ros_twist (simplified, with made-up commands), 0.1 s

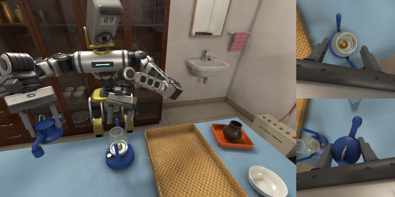R 522 -148 283, 44 24 -86, 47 -88 0, 56. L 450 65 205, 45 -26 -86, -51 -86 0, 73. Base. Camera 889 99 581, -84 18 -51, 20 98 1

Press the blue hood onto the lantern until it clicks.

right_twist: {linear: {x: -0.046, y: 0.170, z: -0.008}, angular: {x: 0.00, y: 0.00, z: 0.00}}
right_gripper: {position: 0.046}
left_twist: {linear: {x: -0.084, y: 0.189, z: 0.055}, angular: {x: -0.10, y: -0.12, z: -0.08}}
left_gripper: {position: 0.073}
cmd_vel: {linear: {x: 0.000, y: 0.000}, angular: {z: 0.00}}
